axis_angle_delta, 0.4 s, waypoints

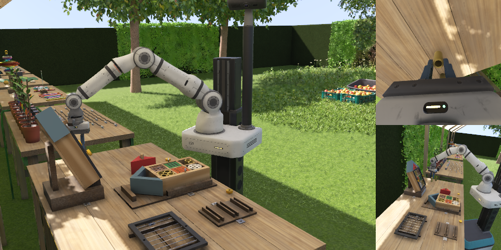R 569 -413 93, 0 0 -100, 66 -75 0, 27. Base. Camera 1599 877 594, -81 -53 -25, -54 84 -2

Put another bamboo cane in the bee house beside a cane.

position: -2.3 10.2 6.1; rotation: 0.11 0.10 0.99 1.5; gripper: 0.0
base: 0.0 0.0 0.0
